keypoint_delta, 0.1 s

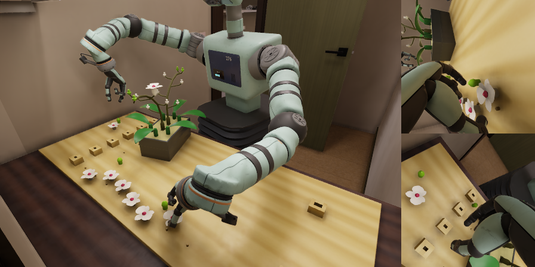R -336 292 803, -17 92 -35, 59 38 71, 17, tips 13 19 105, 12 61 105, 6 36 62. L -85 420 369, -54 84 -6, 12 0 -99, 39, tips 13 -4 96, 13 -75 97, 5 -37 63. Base. Camera 474, -1 49 87, 100 3 0

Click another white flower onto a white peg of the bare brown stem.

R500500500497498497503502503t500500500i500500500m500500500 L499503500502501495500502504t500501501i500501500m500500501 B500500500
